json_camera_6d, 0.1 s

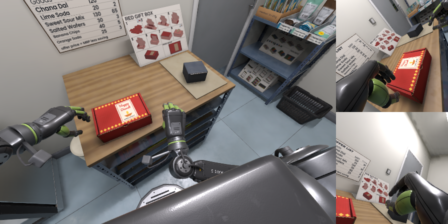R -14 -11 532, -25 -45 86, 8 -89 -44, 2, tips 15 34 124, 16 59 126, 6 43 74, -10 40 66, -21 39 60. L -302 48 476, 9 31 95, -31 91 -27, 32, tips 15 -24 124, 21 -70 125, 4 -70 125, -12 -71 122, -28 -73 109. Base. Head -20 54. Camera 1430, 0 -59 -81
{"right": {"position": [-0.014, -0.011, 0.532], "rotation": [-0.965, 0.038, -0.260, 0.083, -0.894, -0.441], "gripper": 0.002, "thumb": [0.015, 0.034, 0.124], "index": [0.016, 0.059, 0.126], "middle": [0.006, 0.043, 0.074], "ring": [-0.010, 0.040, 0.066], "little": [-0.021, 0.039, 0.060]}, "left": {"position": [-0.302, 0.048, 0.476], "rotation": [0.946, 0.273, -0.177, -0.313, 0.911, -0.269], "gripper": 0.032, "thumb": [0.015, -0.024, 0.124], "index": [0.021, -0.070, 0.125], "middle": [0.004, -0.070, 0.125], "ring": [-0.012, -0.071, 0.122], "little": [-0.028, -0.073, 0.109]}, "base": [0.000, 0.000, 0.000], "head": [-0.343, 0.942]}

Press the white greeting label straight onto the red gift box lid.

{"right": {"position": [-0.014, -0.010, 0.531], "rotation": [-0.965, 0.037, -0.258, 0.084, -0.894, -0.441], "gripper": 0.002, "thumb": [0.015, 0.034, 0.124], "index": [0.015, 0.059, 0.126], "middle": [0.006, 0.043, 0.074], "ring": [-0.010, 0.040, 0.066], "little": [-0.021, 0.039, 0.060]}, "left": {"position": [-0.308, 0.052, 0.472], "rotation": [0.949, 0.263, -0.176, -0.302, 0.920, -0.249], "gripper": 0.031, "thumb": [0.015, -0.024, 0.125], "index": [0.021, -0.070, 0.125], "middle": [0.004, -0.070, 0.125], "ring": [-0.012, -0.071, 0.122], "little": [-0.028, -0.072, 0.110]}, "base": [0.000, 0.000, 0.000], "head": [-0.342, 0.942]}
